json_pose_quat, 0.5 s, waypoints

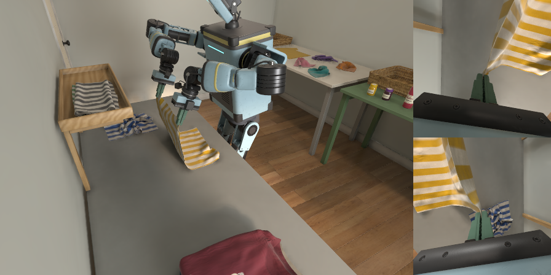R 417 -42 1073, 38 0 -93, 93 2 38, 2. L 419 273 1076, 38 0 -92, -92 0 -38, 2. Base. Camera 715 1145 1611, -36 -75 -56, -90 44 0
{"right": {"position": [0.417, -0.042, 1.073], "rotation": [0.137, 0.688, 0.699, 0.136], "gripper": 0.002}, "left": {"position": [0.419, 0.273, 1.076], "rotation": [0.136, -0.692, 0.695, -0.138], "gripper": 0.002}, "base": [0.000, 0.000, 0.000]}

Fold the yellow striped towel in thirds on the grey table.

{"right": {"position": [0.463, -0.041, 1.028], "rotation": [0.152, 0.686, 0.696, 0.151], "gripper": 0.000}, "left": {"position": [0.466, 0.273, 1.030], "rotation": [0.151, -0.690, 0.691, -0.154]}}
